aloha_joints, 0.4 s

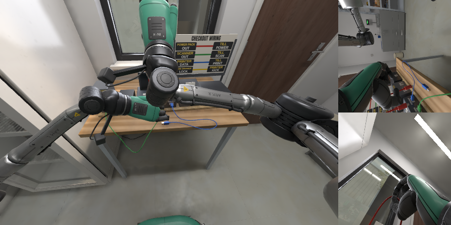R joints 85 28 -73 122 -35 -85 75, 540 -2 1255, 99 -2 -10, 10 1 99, 0, tips 18 38 107, 20 51 109, 7 45 64, -10 43 56, -22 42 51. L joints 50 42 -42 124 -107 57 109, 473 2 979, 69 -31 -65, 40 92 -1, 17, tips 17 -24 106, 17 -70 107, 6 -43 74, -10 -40 66, -22 -39 60. Torso joints 227. Base. Head -6 34. Camera 151 -9 1283, 73 -8 -68, -10 -100 1
[0.873, 0.742, -0.740, 2.160, -1.860, 0.999, 1.909, 0.18, 0.017, -0.024, 0.106, 0.017, -0.070, 0.107, 0.006, -0.043, 0.074, -0.010, -0.040, 0.066, -0.022, -0.039, 0.060, 1.487, 0.483, -1.281, 2.134, -0.619, -1.484, 1.306, 0.00, 0.018, 0.038, 0.107, 0.020, 0.051, 0.109, 0.007, 0.045, 0.064, -0.010, 0.043, 0.056, -0.022, 0.042, 0.051, 0.227, 0.000, 0.000, 0.000, -0.100, 0.602]

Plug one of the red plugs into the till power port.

[0.872, 0.742, -0.740, 2.160, -1.860, 0.999, 1.909, 0.18, 0.017, -0.024, 0.106, 0.017, -0.070, 0.107, 0.006, -0.044, 0.074, -0.010, -0.040, 0.066, -0.021, -0.039, 0.059, 1.487, 0.483, -1.281, 2.135, -0.619, -1.484, 1.305, 0.00, 0.018, 0.044, 0.104, 0.020, 0.046, 0.105, 0.007, 0.045, 0.064, -0.011, 0.043, 0.056, -0.021, 0.042, 0.052, 0.227, 0.000, 0.000, 0.000, -0.101, 0.602]
